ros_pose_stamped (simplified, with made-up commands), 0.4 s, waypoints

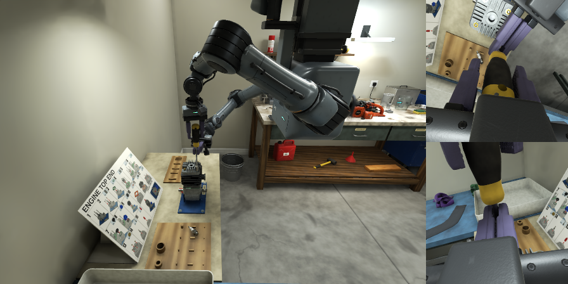R 434 24 307, 18 98 0, 98 -18 0, 6. L 436 25 386, 0 0 -100, -97 -24 0, 44. Base. Camera 354 832 772, 1 -89 -46, -100 -1 0
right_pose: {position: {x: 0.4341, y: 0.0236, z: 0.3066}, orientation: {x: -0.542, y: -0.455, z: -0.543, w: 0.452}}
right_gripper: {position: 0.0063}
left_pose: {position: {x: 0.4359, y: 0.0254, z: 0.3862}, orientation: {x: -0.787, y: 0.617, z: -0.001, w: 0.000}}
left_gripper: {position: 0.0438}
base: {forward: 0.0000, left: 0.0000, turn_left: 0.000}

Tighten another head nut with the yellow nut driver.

right_pose: {position: {x: 0.4342, y: 0.0238, z: 0.3070}, orientation: {x: -0.542, y: -0.454, z: -0.542, w: 0.453}}
right_gripper: {position: 0.0041}
left_pose: {position: {x: 0.4350, y: 0.0254, z: 0.3851}, orientation: {x: -0.977, y: 0.215, z: 0.000, w: 0.000}}
base: {forward: 0.0002, left: 0.0000, turn_left: 0.000}
